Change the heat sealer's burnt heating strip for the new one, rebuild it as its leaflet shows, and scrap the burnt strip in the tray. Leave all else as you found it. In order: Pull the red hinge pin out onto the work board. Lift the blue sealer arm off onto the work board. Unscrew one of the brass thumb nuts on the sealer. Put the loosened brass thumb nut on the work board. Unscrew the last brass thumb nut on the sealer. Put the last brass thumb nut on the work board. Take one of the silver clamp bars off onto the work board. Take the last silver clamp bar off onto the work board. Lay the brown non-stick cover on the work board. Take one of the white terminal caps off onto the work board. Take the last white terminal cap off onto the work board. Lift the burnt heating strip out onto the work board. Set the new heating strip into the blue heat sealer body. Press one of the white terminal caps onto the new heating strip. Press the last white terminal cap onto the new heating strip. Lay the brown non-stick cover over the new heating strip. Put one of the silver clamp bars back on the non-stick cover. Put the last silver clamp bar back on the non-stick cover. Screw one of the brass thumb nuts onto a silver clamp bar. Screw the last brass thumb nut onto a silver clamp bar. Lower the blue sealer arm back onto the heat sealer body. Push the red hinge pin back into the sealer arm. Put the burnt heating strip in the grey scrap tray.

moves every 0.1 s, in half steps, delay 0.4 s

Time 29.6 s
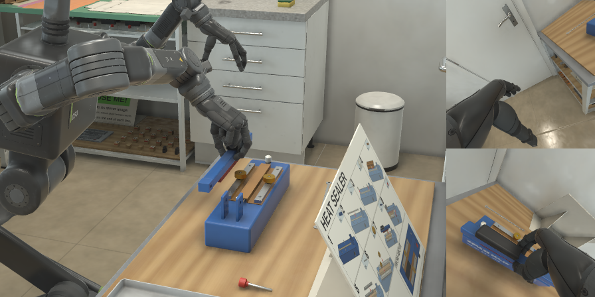C523 R502652605501600501594499466019t515530624i524563625m506564625r490542556l478542551e443584544 L498640742500600500402500518096t515512623i521394624m504394625r487393622l472396602e430645781

R474528504
R473530505502500499500e506508503
R471534506
R463546508
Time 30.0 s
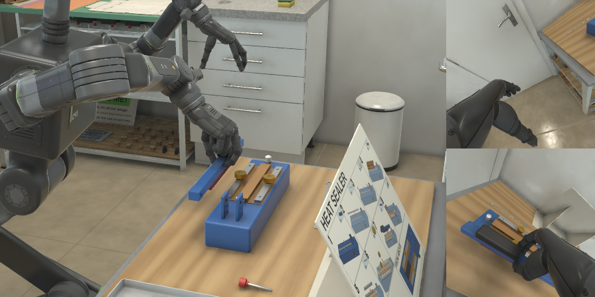C523 R496657607501600503594500466019t515530624i524563625m506564625r490542556l478542551e443586543 L498640741500600500402500518096t515512623i521394624m504394625r487393622l472396602e430645781

R455560510502500499500
R462554506
R476538503
R490524499
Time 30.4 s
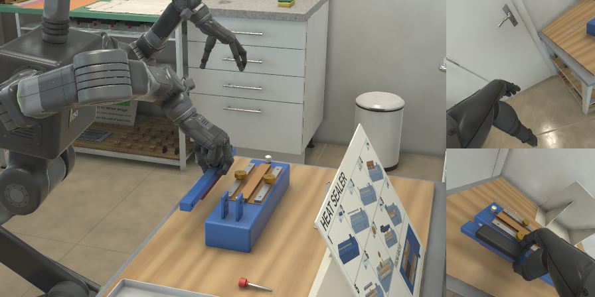C523 R491664608502600503594500466019t515530624i524563625m506564625r490542556l478542551e444588543 L498640742500600500402500518096t515512623i521394624m504394625r487393622l472396602e430645781

R496520500t502515496i499492498m500493497e509506507
R497514499t501505499i500497499m500498499e507504508
R497506499t500499500i500501500m500501500
Rt500499500i500501500
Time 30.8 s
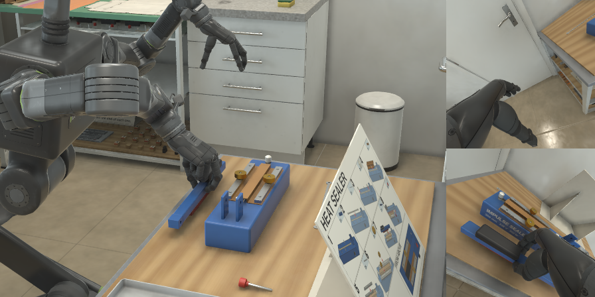C523 R486674609502600504594499466019t515530624i524563625m506564625r490542556l478542551e448595544 L498640741500600500402500518096t515512623i521394624m504394625r487393622l472396602e430645781

R497500499t500498500i500502500m500502500
Rt500498500i500502500m500502500
Rt500494500i500506500m500506500r500499501l500499501
Rt500492500i500508500m500508500r500497503l500500503
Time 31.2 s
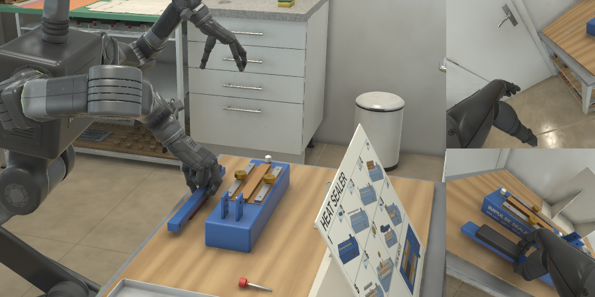C523 R485677609502600504594499466022t515528624i524565625m506565625r490542556l478542551e449596545 L498640742500600500402500518096t515512623i521394624m504394625r487393622l472396602e430645781

Rr500499506l501498505
Rr500499505l500499503
Rl501498504
R499486498t500498500i500502500m500502500r500500502
R499464498t500498500i500502500r500500502l501499503
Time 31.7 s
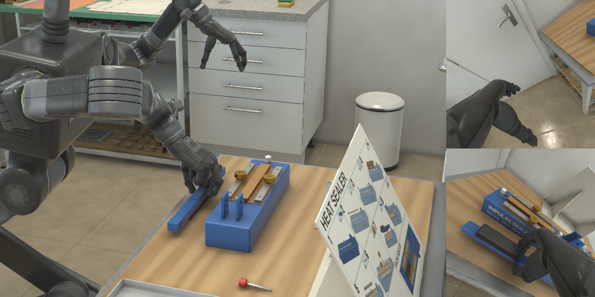C523 R485677609502600504594500466033t515523624i524571626m506571625r490541557l478541552e449596545 L498640742500600500402500518096t515512623i521394624m504394625r487393622l472396602e430645781

R501442497500504500500r500500502
R505432497500512500500r500500502l500500502
R512434497500520500500r500500502e492458514
R519448496500528500500e502462522
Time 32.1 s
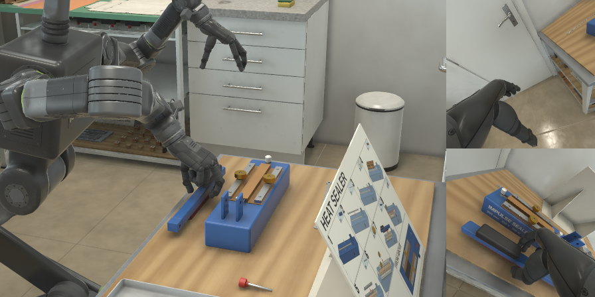C523 R485677609502600504594500466041t515519624i524574626m506575625r490540563l478539557e449596545 L498640742500600500402500518096t515512623i521394624m504394625r487393622l472396602e430645781

R525460495498534501500
R531468493498542501500
R533474492498544501500
R531482493498544501500
